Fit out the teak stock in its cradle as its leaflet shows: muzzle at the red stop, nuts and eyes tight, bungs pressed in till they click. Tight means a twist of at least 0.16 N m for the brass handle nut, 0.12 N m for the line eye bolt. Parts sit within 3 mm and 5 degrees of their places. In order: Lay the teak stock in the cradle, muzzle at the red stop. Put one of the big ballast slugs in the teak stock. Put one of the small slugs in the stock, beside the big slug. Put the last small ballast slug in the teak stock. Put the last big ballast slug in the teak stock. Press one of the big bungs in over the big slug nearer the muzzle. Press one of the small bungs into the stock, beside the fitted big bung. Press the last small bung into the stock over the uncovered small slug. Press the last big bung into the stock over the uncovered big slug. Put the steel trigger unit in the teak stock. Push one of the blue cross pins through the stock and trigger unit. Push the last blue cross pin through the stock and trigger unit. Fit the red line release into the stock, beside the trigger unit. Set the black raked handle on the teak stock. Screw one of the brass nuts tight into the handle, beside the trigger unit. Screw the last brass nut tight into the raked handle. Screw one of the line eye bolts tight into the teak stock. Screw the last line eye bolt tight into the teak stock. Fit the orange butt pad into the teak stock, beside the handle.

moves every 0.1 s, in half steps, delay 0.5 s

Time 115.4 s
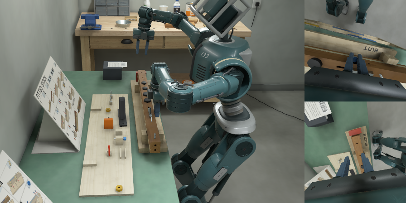C527 R491663702492599490599508507035e544631759 L512696593499600500511500401012e527635520

L506492500
L512484501e504486494
L510480501e504482496
L504476500500500500508
L498460496
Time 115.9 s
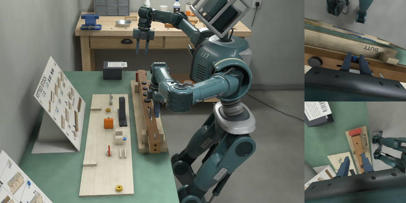C527 R491663702492599490599508507035e544631759 L511695593499600500511500401023e527635520

L491444491
L480440480500502500500
L465448467
L448470452
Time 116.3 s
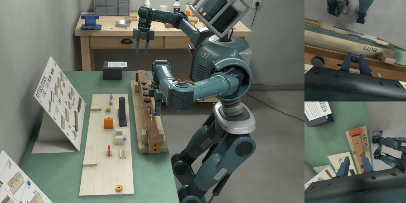C527 R491663702492599490599508507035e544631759 L513692593498600500512500401024e528632520

L437492439500500502500
L431514436
L431530436
L435546438500502502500e513520487
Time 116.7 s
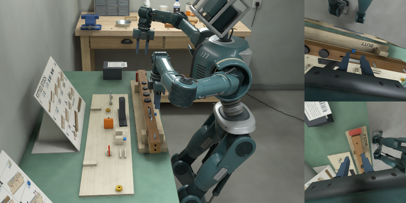C527 R491663702492599490599508507035e544631759 L510682591498600500511500401031e530628518

L439554443
L446564449
L453572458500500502500
L468566473
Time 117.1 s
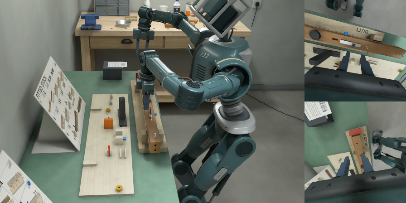C527 R491663702492599490599508507035e544631759 L495680577498600500511500401031e536632513

L483552487
L492530495
hold
L500500502
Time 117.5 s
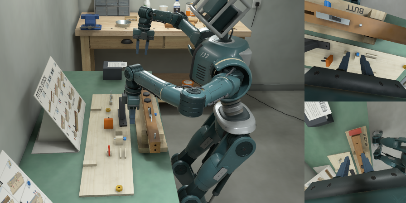C527 R491663702492599490599508507035e544631759 L483693565497600500510500400031e537637511

hold
hold
hold
hold
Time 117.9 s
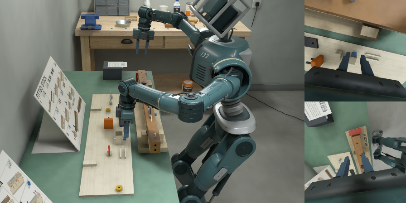C527 R491663702492599490599508507035e544631759 L479702562497600500510500400031e537640511

L502516502
L502530502
L502534502500502500500
L500530500
L500518500
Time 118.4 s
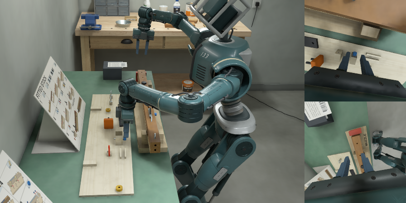C527 R491663702492599490599508507035e544631759 L479702562497600500510500400031e537640511

L500506500
hold
L500500500500500500468
hold
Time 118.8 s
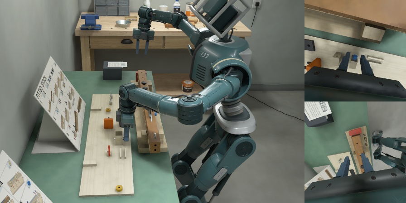C527 R491663702492599490599508507035e544631759 L480708562496600500509500400031e536642512

hold
hold
hold
hold
hold
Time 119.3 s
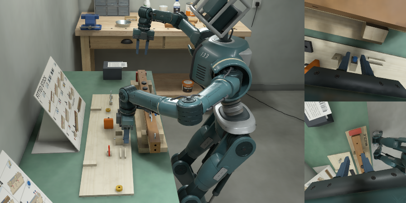C527 R491663702492599490599508507035e544631759 L480709562496600500509500400029e536643512

hold
L516500501
L532500503
L544502504
L548502504e523494484
L538498503
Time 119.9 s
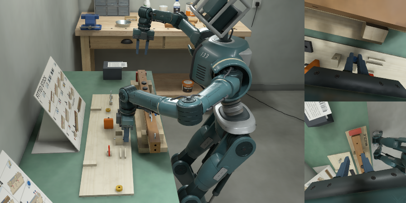C527 R491663702492599490599508507035e544631759 L480709562496600500509500400012e536643512

L522490502
L512478501
L504462502
L500442500
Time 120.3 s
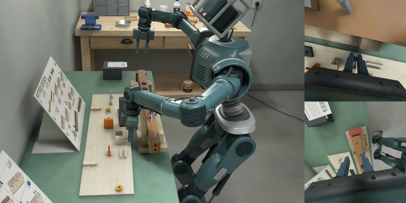C527 R491663702492599490599508507035e544631759 L487710563496600500509500400012e541643509

L502428502
L513420507
L529418516
L554430531498500498500
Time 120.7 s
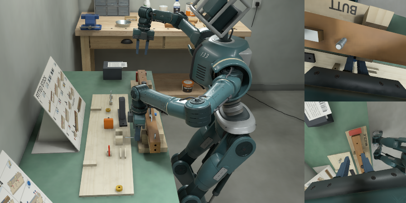C527 R491663702492599490599508507035e544631759 L491707563496600500509501400012e543641507

L575448542498500496500e504472500
L588476549500500496500e504478500
L592504554500500496500e496488504
L586532551500500496500
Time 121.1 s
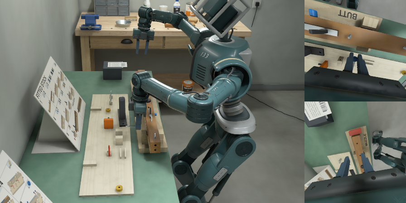C527 R491663702493599490599508507035e544631759 L493690565496600500509501400012e544635507

L575554544
L552568530502500496500
L527566516
L503542506
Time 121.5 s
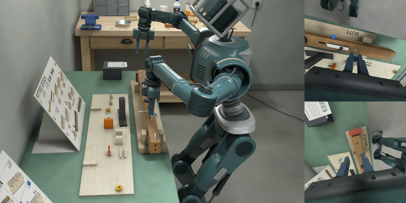C527 R491663702492599490599508507035e544631759 L510681574497600499509500400012e544631507

L490514501
hold
L496498500
hold
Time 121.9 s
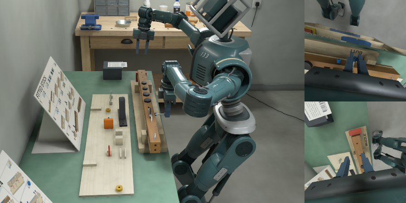C527 R491663702493599490599508507035e544631759 L523691582499600500509500400012e541634509

L500500500
hold
hold
hold
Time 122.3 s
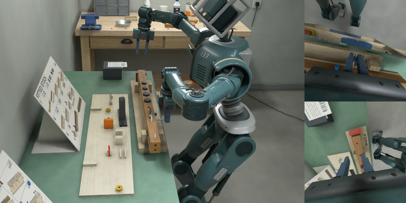C527 R491663702492599490599508507035e544631759 L523696582500600500509500400012e540637509

L502500500
L504500500
L504498502500498500500
hold
L498498502
L494500500
L492500499
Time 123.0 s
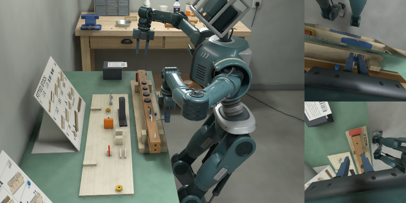C527 R491663702492599490599508507035e544631759 L523696583500600500509500400012e540637509

L494500500
L496500500
hold
hold
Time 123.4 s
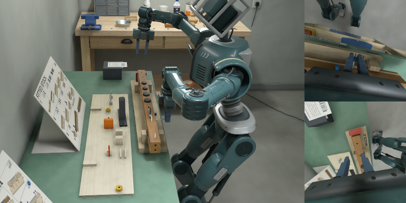C527 R491663702492599490599508507035e544631759 L523696583500600500510500400012e540636510

hold
L490500499
L478500498
L474500496
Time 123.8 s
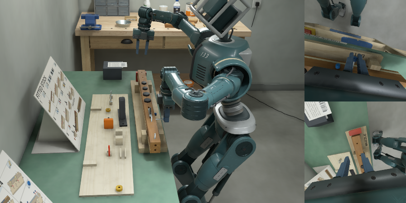C527 R491663702492599490599508507035e544631759 L522696583500600500510500400012e540636510

L474500496
L474500498
L474500498
L480500498
L488500499
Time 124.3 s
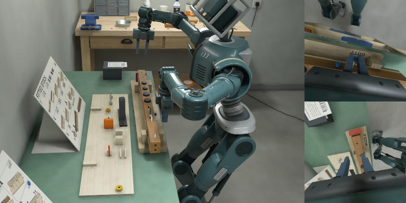C527 R491663702492599490599508507035e544631759 L519696582500600500510500400012e539637510

hold
hold
hold
L498498500500500500515
